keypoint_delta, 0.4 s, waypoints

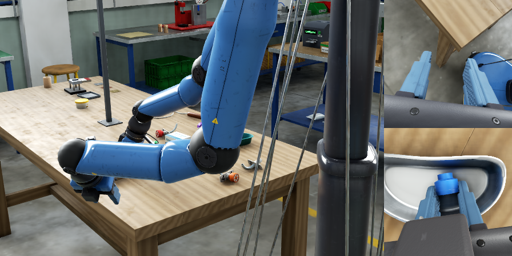R -252 693 1673, -37 92 11, 29 0 96, 29. L -232 580 1208, 14 75 65, 98 0 -20, 45. Base. Camera 714, -1 32 95, 100 3 0

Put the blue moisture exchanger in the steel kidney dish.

R499500499509500527493500474 L499500499501501500501501500 B500500500
